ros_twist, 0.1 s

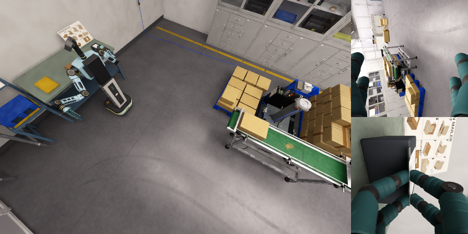R 543 -495 877, 99 0 -14, 14 0 99, 0, tips 18 -5 130, 19 6 131, -19 6 130, -19 -5 131. L -339 610 1024, -93 0 -38, 38 0 -93, 112, tips 19 66 131, 19 -66 131, -19 -66 131, -19 66 131. Base. Camera -1571 560 2295, 18 -38 -91, -86 -51 4

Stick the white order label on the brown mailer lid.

right_twist: {linear: {x: -0.003, y: -0.004, z: 0.006}, angular: {x: 0.00, y: 0.00, z: 0.00}}
right_gripper: {position: 0.000}
right_thumb: {thumb_x: 0.000, thumb_y: 0.000, thumb_z: 0.000}
right_index: {index_x: 0.000, index_y: 0.000, index_z: 0.000}
right_middle: {middle_x: 0.000, middle_y: 0.000, middle_z: 0.000}
right_ring: {ring_x: 0.000, ring_y: -0.005, ring_z: 0.009}
left_twist: {linear: {x: 0.055, y: 0.010, z: -0.002}, angular: {x: 0.00, y: 0.01, z: -0.18}}
left_gripper: {position: 0.109}
left_thumb: {thumb_x: 0.000, thumb_y: -0.060, thumb_z: 0.000}
left_index: {index_x: 0.000, index_y: 0.059, index_z: -0.001}
left_middle: {middle_x: 0.000, middle_y: 0.069, middle_z: 0.000}
left_ring: {ring_x: 0.000, ring_y: -0.060, ring_z: 0.000}
cmd_vel: {linear: {x: 0.000, y: 0.000}, angular: {z: 0.00}}
